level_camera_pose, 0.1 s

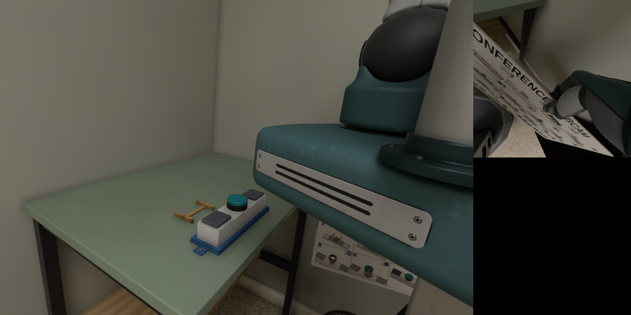R 512 257 664, -11 87 -48, 32 49 81, 0, tips 16 40 124, 21 52 125, 4 52 125. Base. Camera 1133, 2 26 96, 100 -8 0
R628564416489587452532549581000t500500500i500500500m500500500 B500500500

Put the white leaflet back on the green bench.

R628550416488587452532549581000t506536480i498475486m501489495
